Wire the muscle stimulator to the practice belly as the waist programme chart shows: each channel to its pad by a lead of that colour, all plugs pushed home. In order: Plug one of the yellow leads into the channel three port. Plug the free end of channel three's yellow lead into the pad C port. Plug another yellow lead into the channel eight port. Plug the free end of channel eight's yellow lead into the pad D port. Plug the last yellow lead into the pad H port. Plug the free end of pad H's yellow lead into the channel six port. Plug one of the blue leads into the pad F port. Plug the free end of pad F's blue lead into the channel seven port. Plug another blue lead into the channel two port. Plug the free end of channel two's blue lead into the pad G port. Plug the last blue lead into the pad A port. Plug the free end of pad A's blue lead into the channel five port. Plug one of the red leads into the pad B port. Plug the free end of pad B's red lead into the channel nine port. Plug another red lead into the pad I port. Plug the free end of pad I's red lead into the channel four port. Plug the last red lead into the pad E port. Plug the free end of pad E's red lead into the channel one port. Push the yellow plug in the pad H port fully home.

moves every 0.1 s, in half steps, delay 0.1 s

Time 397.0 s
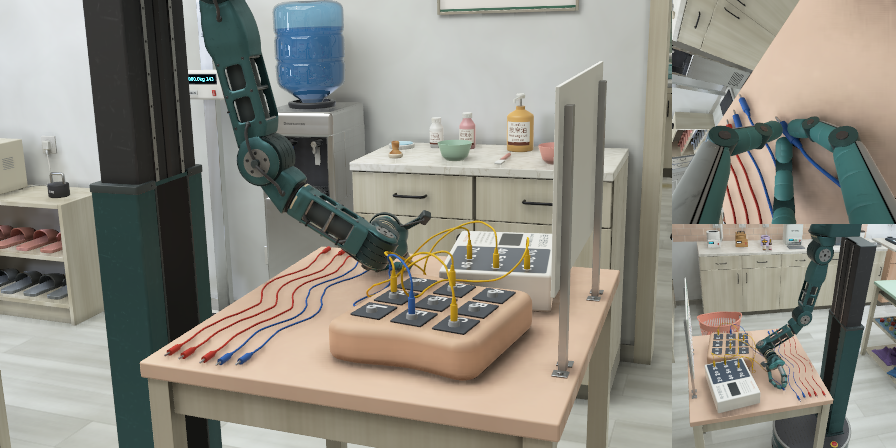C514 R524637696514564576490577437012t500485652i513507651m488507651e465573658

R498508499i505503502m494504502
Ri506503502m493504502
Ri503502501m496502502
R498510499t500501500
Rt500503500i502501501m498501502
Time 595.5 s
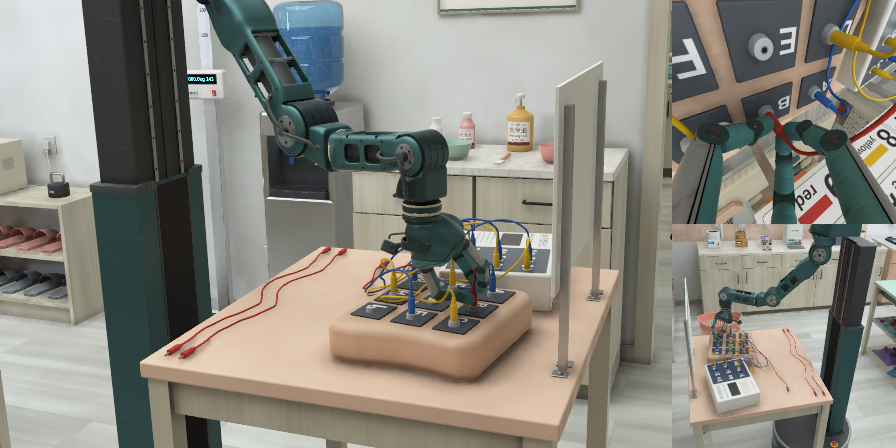C514 R551614582559576526569435532004t500479652i506503652m497502651e486554622

Rt500515494i485491489m515491489
Rt500510497i495497495m504498495
Rt500504500i506504500m492505500
Rt500503500i510506501m487507501
Ri511506501m487508501
R505504506i509505501m491505501
R499492504i503502501m497502501
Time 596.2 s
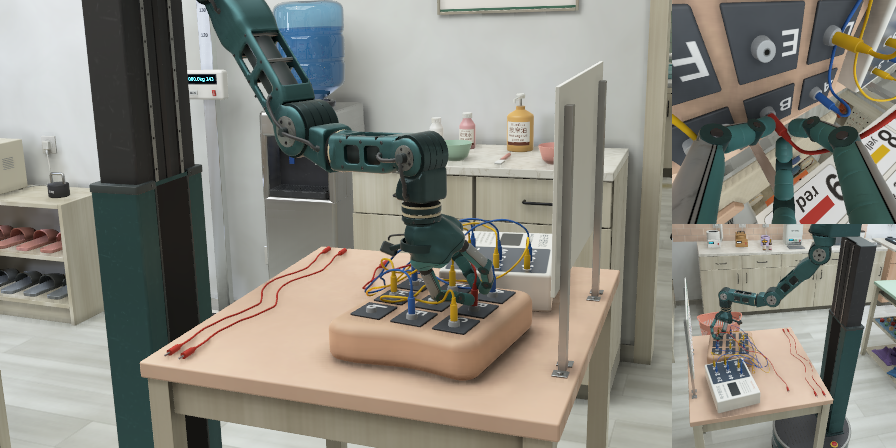C514 R550614582559576526570435532019t500481652i515509652m485509652e486554622

R487474498t500501501
R477460491502506497500t500502500i498499500
R472456491503516492500
R482456509511526488500
R498454538523538482500
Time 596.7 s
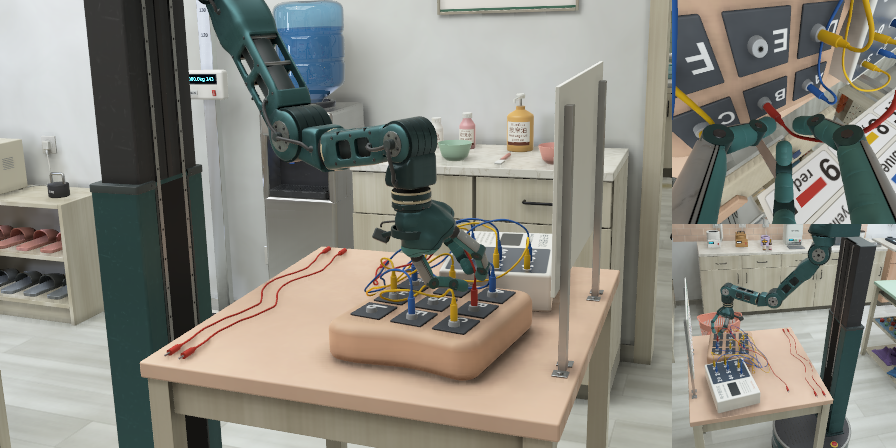C514 R546606581564574523569432525021t500482653i516509653m483510653e480559624

R518454569532544478500t500499500
R533456596538548477500
R531460614539546479500
R515466625540542481500
R497476627541536487500
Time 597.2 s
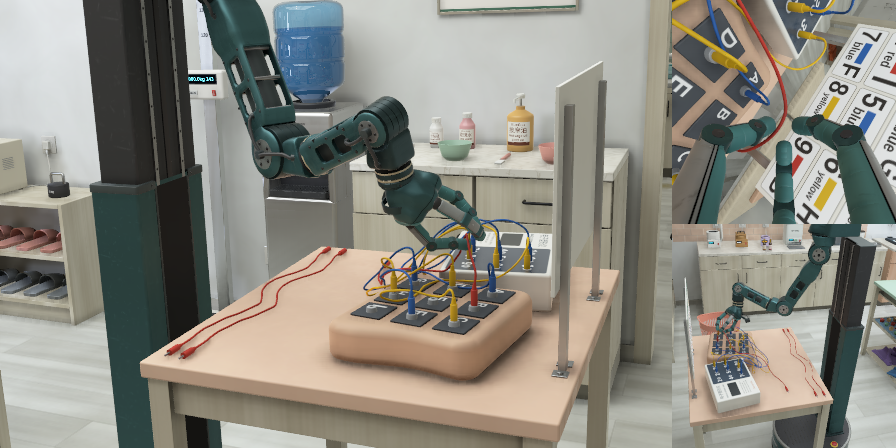C514 R552594602583555511556421476021t500481653i516509652m483510653e470569641

R484484628543530491500t500501500
R474496625546522498500
R468506624548516504500
R466518620552512512500
R463530616557510520500
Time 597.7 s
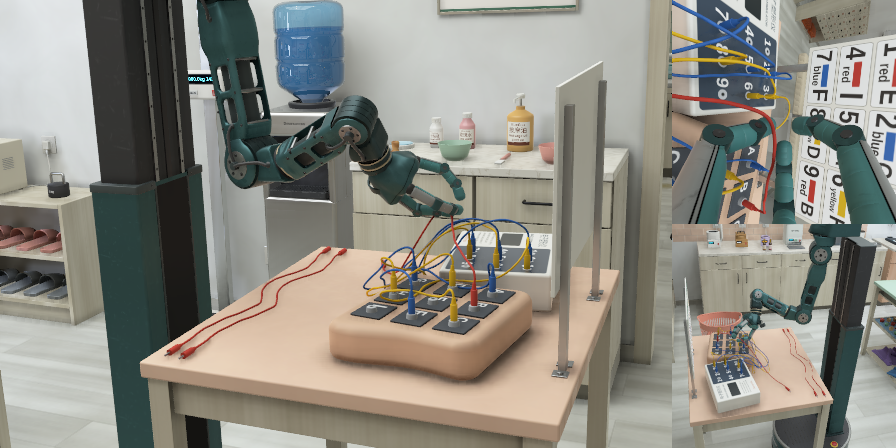C514 R546592636586550511544438435021t500482653i516509652m483510653e455574659

R464540609559510527500t500499500
R465546600560512532500
R467546586559516538500
R465546575554520542500
R462546569551522545500m502499499
